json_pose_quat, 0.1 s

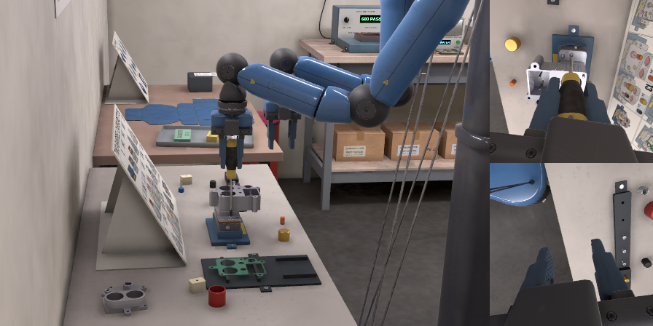R 360 -215 177, 0 0 -100, 100 0 0, 46. L 527 29 204, 0 0 -100, 99 -12 0, 28. Base. Camera 749 1764 746, -14 -94 -30, -99 14 2
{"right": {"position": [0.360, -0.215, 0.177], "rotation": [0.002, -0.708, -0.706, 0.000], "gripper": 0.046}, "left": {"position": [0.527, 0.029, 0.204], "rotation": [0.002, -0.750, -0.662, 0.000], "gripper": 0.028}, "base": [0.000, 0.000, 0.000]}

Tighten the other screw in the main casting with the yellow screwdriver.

{"right": {"rotation": [0.002, -0.708, -0.706, 0.001]}, "left": {"position": [0.527, 0.029, 0.201], "rotation": [0.002, -0.732, -0.682, 0.000], "gripper": 0.000}}
